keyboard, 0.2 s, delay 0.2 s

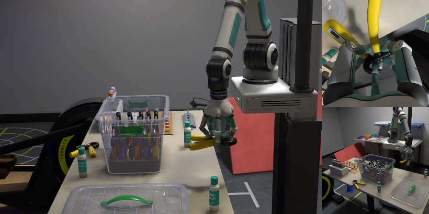R 190 552 1604, 1 100 1, 99 -1 14, 37, tips 0 -27 144, 29 -8 145, 18 22 144, -14 19 142, -33 -11 147. Base. Camera 718, -1 26 97, 100 3 0

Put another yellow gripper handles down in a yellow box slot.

> a1 f34 x14
